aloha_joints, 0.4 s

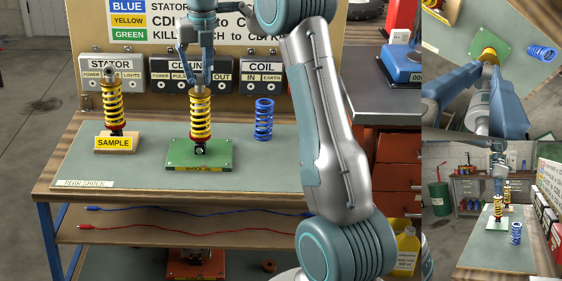R joints -10 25 78 0 77 -168, 605 101 238, 0 -1 -100, -3 -100 1, 19. Torso joints 56. Base. Camera -538 370 777, 83 -21 -52, -24 -97 0
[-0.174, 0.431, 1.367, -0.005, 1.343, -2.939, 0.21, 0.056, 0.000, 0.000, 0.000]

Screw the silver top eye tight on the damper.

[-0.174, 0.419, 1.381, -0.002, 1.340, -2.615, 0.00, 0.056, 0.000, 0.000, 0.000]
